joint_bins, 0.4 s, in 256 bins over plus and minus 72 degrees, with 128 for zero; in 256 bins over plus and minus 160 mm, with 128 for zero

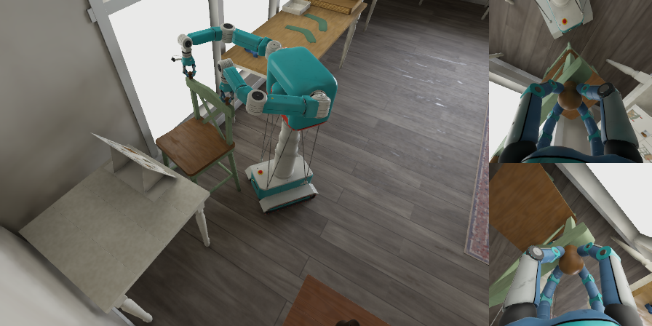R joints 85 67 -72 68 97 -95 166, 554 -423 282, 1 0 -100, -84 -54 0, 31, tips 0 -21 123, 22 0 123, 0 23 123, -22 0 123. L joints 101 8 -65 71 -87 98 -166, 408 -98 285, 0 0 -100, -36 93 0, 30, tips 0 21 122, 22 0 123, 0 -22 123, -21 0 123. Torso joints 405. Base. Camera 764 1134 1302, -22 -58 -78, -94 35 1

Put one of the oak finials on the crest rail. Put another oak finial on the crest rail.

126 128 131 129 127 127 86 89 128 121 128 134 128 128 128 134 128 122 128 128 129 128 127 129 129 127 171 90 128 136 128 135 128 128 128 121 128 120 128 128 128 128 128 128
